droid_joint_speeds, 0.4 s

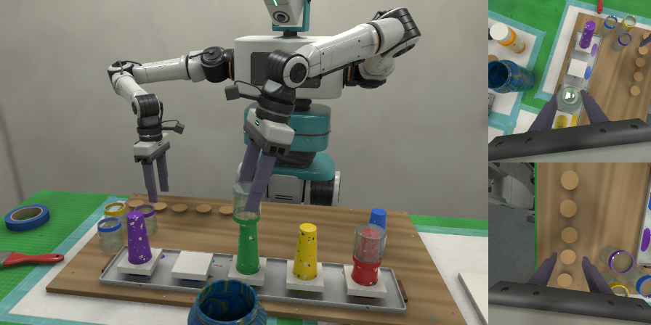R joints 51 80 -64 126 -101 81 -46, 338 -332 74, 1 5 -100, 100 1 1, 63. L joints 113 6 -122 62 -49 63 -16, 588 -6 224, 12 -25 -96, -86 -51 3, 57. Torso joints 346. Base. Camera 1232 147 562, -90 -22 -37, -24 97 0

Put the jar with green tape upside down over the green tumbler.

[-0.04, -0.05, -0.04, 0.00, -0.13, 0.03, 0.08, 0.51, 0.01, -0.04, -0.03, 0.00, -0.04, -0.01, 0.02, 0.60, 0.000, 0.000, 0.000, 0.000]
